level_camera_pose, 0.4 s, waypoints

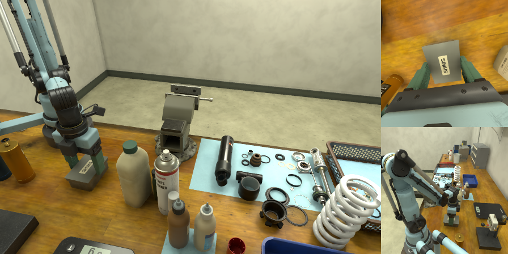R -276 463 441, -1 100 1, 97 1 -23, 70. Camera 509, 1 59 81, 100 -2 0
R431616360499600501597501477070

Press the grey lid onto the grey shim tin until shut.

R431618360500600501597500477060
